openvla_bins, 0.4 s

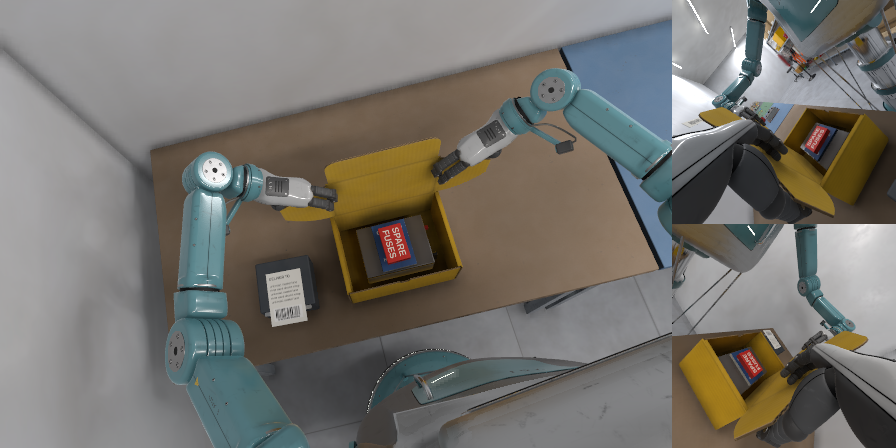R 239 -106 943, -15 30 94, -89 38 -26, 67, tips 15 7 124, 21 90 126, 4 88 125. L -51 -35 952, 32 18 93, -95 6 31, 66, tips 15 -6 124, 21 -87 125, 4 -87 125. Base. Camera 1096, -10 -32 -94

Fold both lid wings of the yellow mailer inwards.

123 141 123 136 148 223 137 128 136 128 128 121 128 128 125 128 138 137 121 120 110 32 175 127 128 129 128 128 128 128 128 128 128 128 128
